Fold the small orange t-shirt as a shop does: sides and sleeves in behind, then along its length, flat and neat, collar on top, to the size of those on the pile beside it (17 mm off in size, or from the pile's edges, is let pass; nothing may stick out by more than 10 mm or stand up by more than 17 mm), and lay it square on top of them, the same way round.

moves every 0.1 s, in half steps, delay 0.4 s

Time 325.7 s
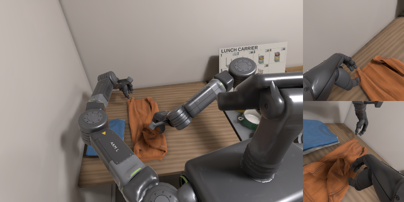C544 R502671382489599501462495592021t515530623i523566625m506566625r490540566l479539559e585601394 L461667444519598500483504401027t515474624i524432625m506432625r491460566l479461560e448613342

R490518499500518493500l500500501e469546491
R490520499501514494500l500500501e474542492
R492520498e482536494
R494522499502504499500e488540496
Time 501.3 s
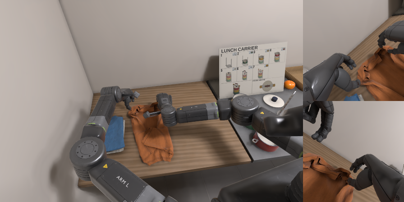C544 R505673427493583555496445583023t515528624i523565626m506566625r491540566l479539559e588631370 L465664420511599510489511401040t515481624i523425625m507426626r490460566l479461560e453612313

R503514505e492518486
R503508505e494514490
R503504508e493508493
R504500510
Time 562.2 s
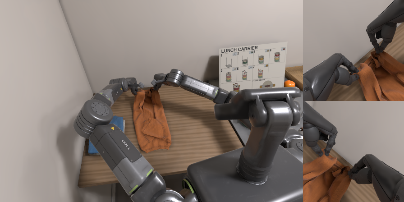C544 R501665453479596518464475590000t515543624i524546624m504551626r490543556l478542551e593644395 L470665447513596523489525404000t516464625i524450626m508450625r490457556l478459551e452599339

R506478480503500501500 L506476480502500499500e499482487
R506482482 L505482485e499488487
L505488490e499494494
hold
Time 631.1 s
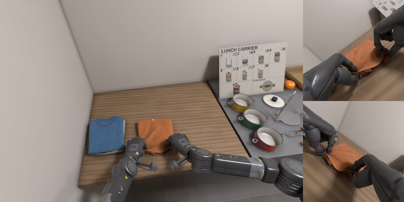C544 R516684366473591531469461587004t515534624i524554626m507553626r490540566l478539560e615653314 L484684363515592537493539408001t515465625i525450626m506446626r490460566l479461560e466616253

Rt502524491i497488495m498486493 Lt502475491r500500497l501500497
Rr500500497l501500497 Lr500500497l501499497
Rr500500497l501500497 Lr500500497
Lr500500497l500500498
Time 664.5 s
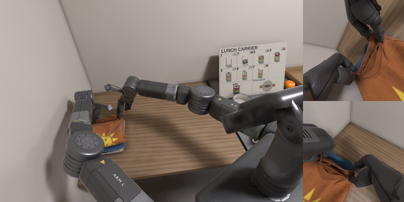C544 R452670405475586456475538589002t515534625i524550625m508550627r490543556l478542551e547620379 L419671400470594483489479403000t514462625i524451625m504450625r490457556l478458551e451604312

R510462478501500502500 L509462476502500499500
R510460475 L509460476
R508458471503500501500 L509458473503500501500
R511454472503500501500e502488503 L511456472503500501500e491464470
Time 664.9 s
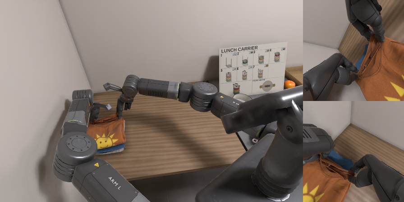C544 R452666402475587457475537590002t515534625i524550625m508550627r490543556l478542551e549618381 L419666397471594484490480403000t514462625i524451625m504450625r490457556l478458551e448599308

R510454470503500501500e508476505 L510454470504500500500e490462469
R512454469504500502500 L511452472
R511454472506500501500 L510454470504500500500
R511452477 L509452476504500500500
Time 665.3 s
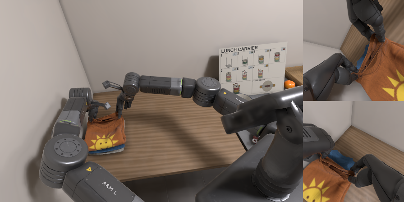C544 R454659397474587458475536590002t515534625i524550625m508550627r490543556l478542551e552614384 L421659393471594485490481402000t514462625i524451625m504450625r490457556l478458551e445593302

R510448478504498502500 L507450477506500499500
R509452480504498502500 L509450480
R508450483506500501500 L508450483504500500500
R510452486 L509450485
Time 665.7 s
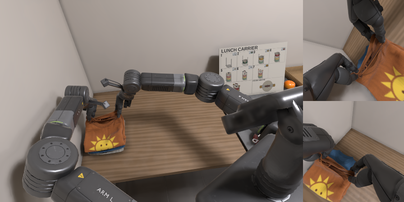C544 R455651392474588461475533591002t515534625i524550625m508550627r490543556l478542551e554609385 L422651387471595487490484402000t514462625i524451625m504450625r490457556l478458551e444585294

R509450488503500501500 L508452486503500501500
R507454489504500502500 L509454488503500501500
R507456489504500502500 L505456490
R506458491506500501500e501474494 L506458491502500499500
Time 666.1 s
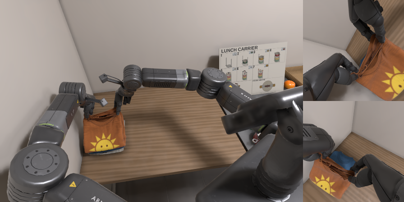C544 R456642388473589463474530592002t515534625i524550625m508550627r490543556l478542551e555605386 L423642384472595491490487401000t514462625i524451625m504450625r490457556l478458551e443581288

R507462493e499476494 L506460494503500498500
R507466496503500501500e499478494 L507464496
R505470497503500501500 L505466497
R505472497 L505472497501500502500
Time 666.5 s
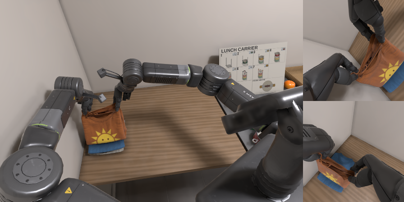C544 R457634386472590465474528592002t515534625i524550625m508550627r490543556l478542551e555600385 L424634382471595492490489401000t514462625i524451625m504450625r490457556l478458551e443577284

R505478497 L505478497
R504486500 L503486498
hold
R503496501501500502500
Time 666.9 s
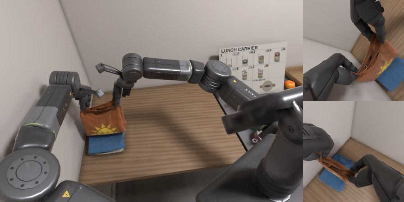C544 R458627385472590468474525593002t515534625i524550625m508550627r490543556l478542551e556596384 L425627381472596494490491401000t514462625i524451625m504450625r490457556l478458551e443575283

R503498498
hold
hold
hold
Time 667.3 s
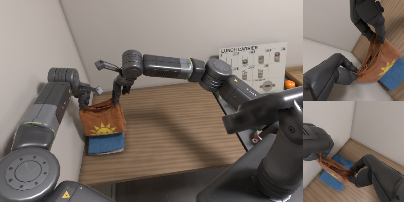C544 R458624385472591468474525593002t515534625i524550625m508550627r490543556l478542551e556594384 L425624380472596494490491401000t514462625i524451625m504450625r490457556l478458551e444574282

hold
hold
hold
hold
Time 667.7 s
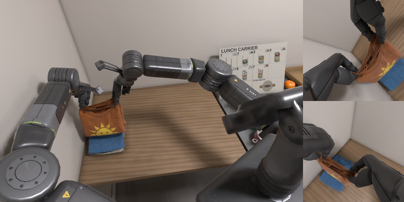C544 R458624385471591469474524593002t515534625i524550625m508550627r490543556l478542551e556594384 L425624380472596494490491401000t514462625i524451625m504450625r490457556l478458551e444574282

hold
B497502500
B487506500
B472513500
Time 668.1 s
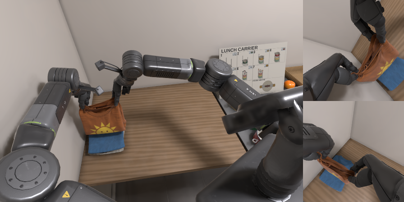C544 R458624385471591469474524593002t515534625i524550625m508550627r490543556l478542551e556594384 L425624380472596494490491401000t514462625i524451625m504450625r490457556l478458551e444574282

B459520500
B453523500
B454522500
B463518500
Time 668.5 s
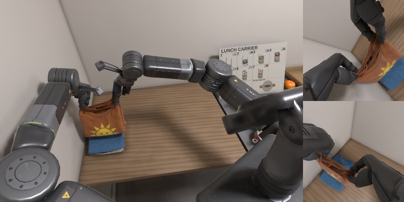C544 R458625384471590468474525593002t515534625i524550625m508550627r490543556l478542551e556594382 L425625379472596494490491401000t514462625i524451625m504450625r490457556l478458551e444574280

B477511500
hold
hold
hold
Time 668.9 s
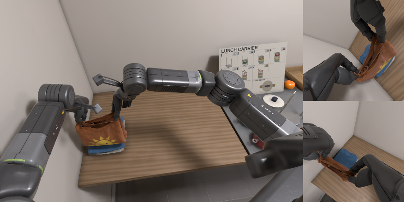C544 R462623362471591469473523594002t515534625i524550625m508550627r490543556l478542551e559594362 L428623357472596495490492401000t514462625i524451625m504450625r490457556l478458551e447574260

hold
L502492487
hold
hold
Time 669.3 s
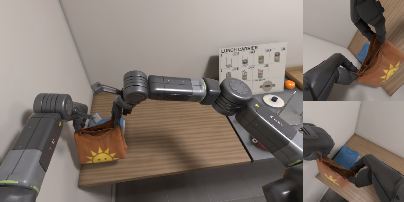C544 R462624357471591469474524593002t515534625i524550625m508550627r490543556l478542551e560595356 L429624352472596494490491401000t514462625i524451625m504450625r490457556l478458551e448574255

L502498503500500500500
hold
L503498501
R503496498
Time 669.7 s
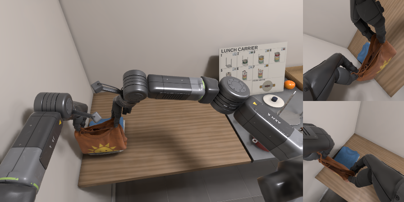C544 R462624357471591469474524593002t515534625i524550625m508550627r490543556l478542551e560594356 L429624352472596494490491401000t514462625i524451625m504450625r490457556l478458551e448574254

R503496498
hold
hold
hold
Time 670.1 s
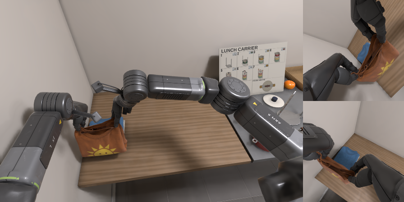C544 R462624357471591469474524593002t515534625i524550625m508550627r490543556l478542551e560595356 L429624352472596494490491401000t514462625i524451625m504450625r490457556l478458551e448574254

hold
hold
hold
hold
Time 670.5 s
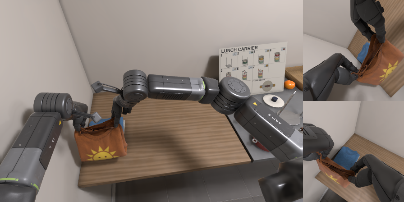C544 R462624357471591469474524593002t515534625i524550625m508550627r490543556l478542551e560594356 L429624352472596494490491401000t514462625i524451625m504450625r490457556l478458551e448574254

hold
hold
hold
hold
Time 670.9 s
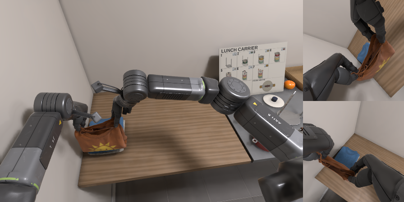C544 R462624357471591469474524593002t515534625i524550625m508550627r490543556l478542551e560594356 L429624352472596494490491401000t514462625i524451625m504450625r490457556l478458551e448574254

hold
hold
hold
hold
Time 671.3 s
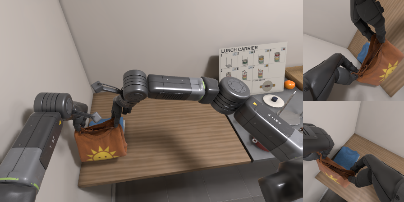C544 R462624357471591469474524593002t515534625i524550625m508550627r490543556l478542551e560594356 L429624352472596494490491401000t514462625i524451625m504450625r490457556l478458551e448574254

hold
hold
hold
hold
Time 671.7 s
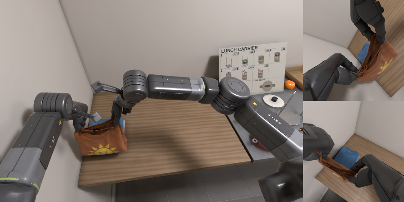C544 R462624357471591469474524593002t515534625i524550625m508550627r490543556l478542551e560594356 L429624352472596494490491401000t514462625i524451625m504450625r490457556l478458551e448574254

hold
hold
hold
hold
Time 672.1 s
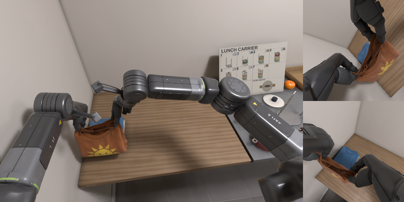C544 R462624357471591469474524593002t515534625i524550625m508550627r490543556l478542551e560594356 L429624352472596494490491401000t514462625i524451625m504450625r490457556l478458551e448574254

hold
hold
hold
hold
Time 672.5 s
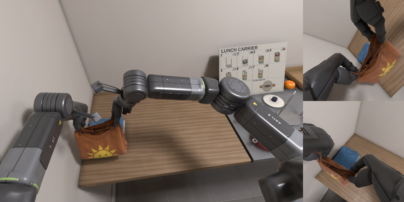C544 R462624357471591469474524593002t515534625i524550625m508550627r490543556l478542551e560594356 L429624352472596494490491401000t514462625i524451625m504450625r490457556l478458551e448574254

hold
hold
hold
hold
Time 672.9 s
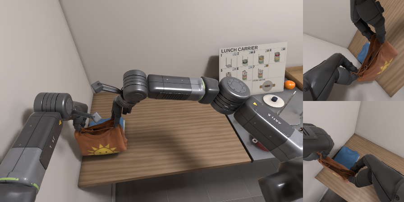C544 R462624357471591469474524593002t515534625i524550625m508550627r490543556l478542551e560594356 L429624352472596494490491401000t514462625i524451625m504450625r490457556l478458551e448574254

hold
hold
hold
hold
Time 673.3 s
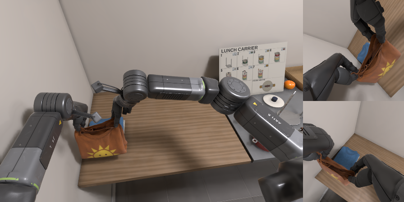C544 R462624357471591469474524593002t515534625i524550625m508550627r490543556l478542551e560594356 L429624352472596494490491401000t514462625i524451625m504450625r490457556l478458551e448574254

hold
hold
R503502498 L503502501
R503508498 L503506501
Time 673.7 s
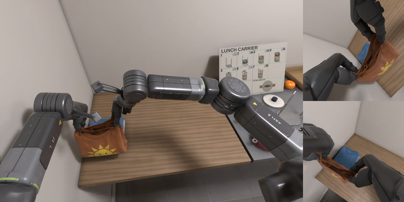C544 R462624357471591469474524593002t515534625i524550625m508550627r490543556l478542551e560594356 L429624352472596494490491401000t514462625i524451625m504450625r490457556l478458551e448574254

R503512498 L502512499
R503514501 L503512498
R503514501 L503514498
R502516499 L503516498
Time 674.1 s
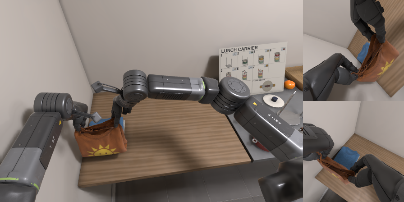C544 R462624357471591469474524593002t515534625i524550625m508550627r490543556l478542551e560595356 L429624352472596494490491401000t514462625i524451625m504450625r490457556l478458551e448574254

R503516498 L502518499
R503518498 L502518499
R502518499 L503516501501502502500
R502518499 L503516501
